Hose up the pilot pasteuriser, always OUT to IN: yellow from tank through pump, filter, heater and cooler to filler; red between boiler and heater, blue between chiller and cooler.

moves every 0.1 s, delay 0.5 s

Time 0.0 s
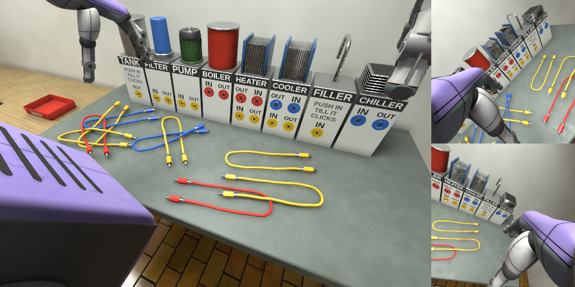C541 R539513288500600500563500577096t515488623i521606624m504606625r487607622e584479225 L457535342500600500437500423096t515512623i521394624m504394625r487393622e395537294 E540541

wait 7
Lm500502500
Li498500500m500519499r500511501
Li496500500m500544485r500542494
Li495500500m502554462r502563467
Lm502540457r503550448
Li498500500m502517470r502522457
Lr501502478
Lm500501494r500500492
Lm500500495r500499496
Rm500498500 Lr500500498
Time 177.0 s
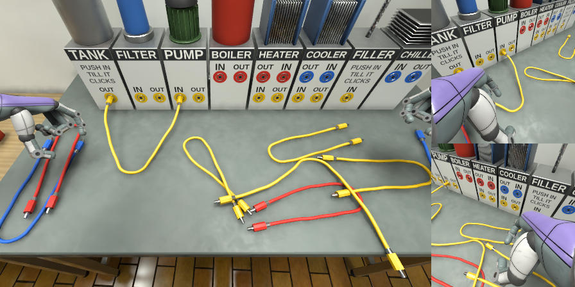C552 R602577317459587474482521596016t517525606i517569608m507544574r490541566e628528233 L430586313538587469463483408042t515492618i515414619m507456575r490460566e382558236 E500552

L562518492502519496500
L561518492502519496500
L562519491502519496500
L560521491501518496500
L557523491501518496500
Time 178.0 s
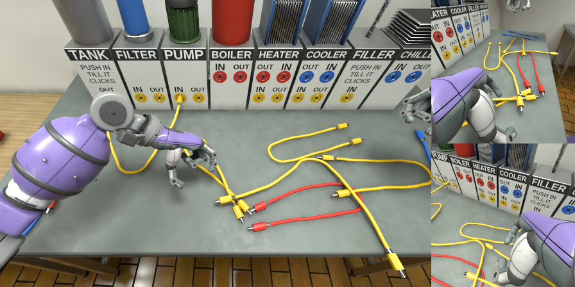C552 R602577317459587474482521596016t517525606i517569608m507544574r490541566e628528233 L496606303522585453412497452042t515492619i515414619m507456575r490460566e416585263 E500552

hold
L500501500
hold
hold
L497496491502503509500
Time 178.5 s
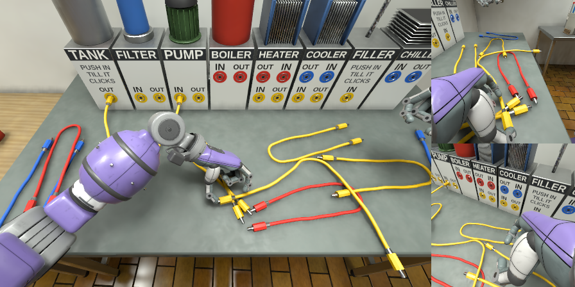C552 R602577317459587474482521596016t517525606i517569608m507544574r490541566e628528233 L511616299518585450406500465042t515492619i515414619m507456575r490460566e428590265 E500552

L496492481504507518500
L495490477506508521500
L496493479505507519500
L497500487503505513500
L499508495
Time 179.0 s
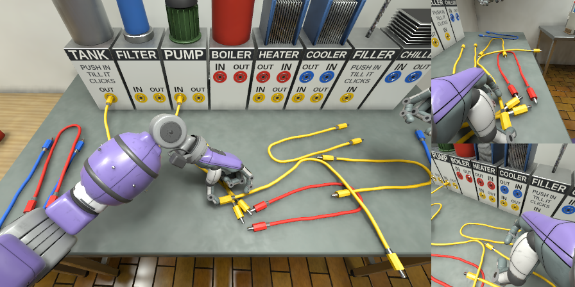C552 R602577317459587474482521596016t517525606i517569608m507544574r490541566e628528233 L510616297514586451406496466042t515492619i515414619m507456575r490460566e427589266 E500552

L499509500
L499507500
L498505500
L496505498
L492504497i500499500
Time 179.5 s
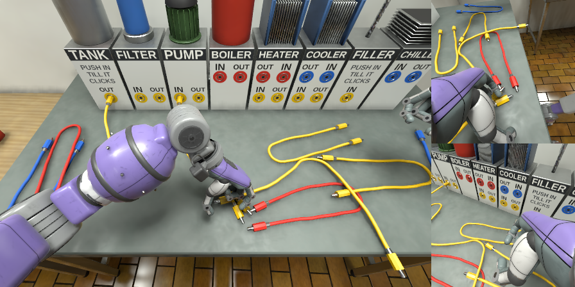C552 R602577317459587474482521596016t517525606i517569608m507544574r490541566e628528233 L507615289485589457407472475042t515492619i515414619m507456575r490460566e429586271 E500552

L488503496
L486502496
L485502497
L485502497
L486501497i499502501
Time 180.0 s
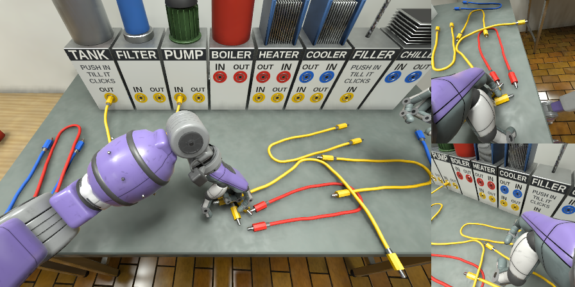C552 R602577317459587474482521596016t517525606i517569608m507544574r490541566e628528233 L506618289485589457407473475042t515492619i515414619m507456575r490460566e428586270 E500552

L492498498
L499496500i499503501
hold
L501498500i500501500
hold
